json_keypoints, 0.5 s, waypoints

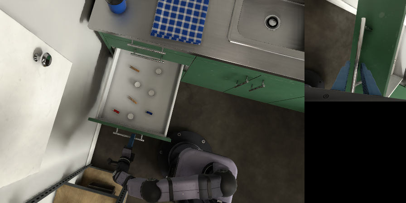R 105 446 34, 70 0 -71, 71 0 70, 30. Camera 225 346 1308, 10 3 -99, 25 -97 0
{"arm": {"points": [20.3, 445.7, 119.1, 86.8, 445.6, 16.2, 122.2, 445.6, 51.1]}}

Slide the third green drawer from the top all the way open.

{"arm": {"points": [15.6, 445.9, 130.7, 80.0, 445.5, 26.5, 116.1, 445.4, 60.6]}}
